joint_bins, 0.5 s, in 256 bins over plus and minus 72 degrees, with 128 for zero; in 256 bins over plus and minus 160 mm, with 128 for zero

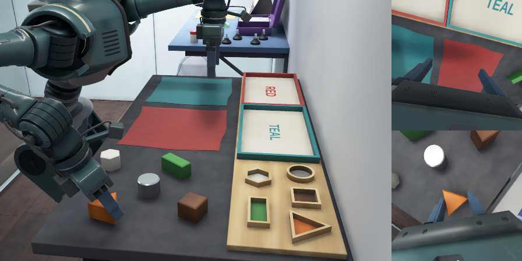R joints 73 118 -86 103 118 -67 -67, 267 -547 33, 28 29 -91, 71 -71 0, 50. L joints 102 5 -84 85 102 -98 82, 413 -56 155, 0 0 -100, 0 -100 0, 110. Torso joints 323. Base. Camera 517 -1148 482, -13 89 -43, 99 14 -1

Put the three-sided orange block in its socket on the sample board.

125 123 147 126 125 119 151 93 128 128 128 128 128 128 128 255 128 128 128 128
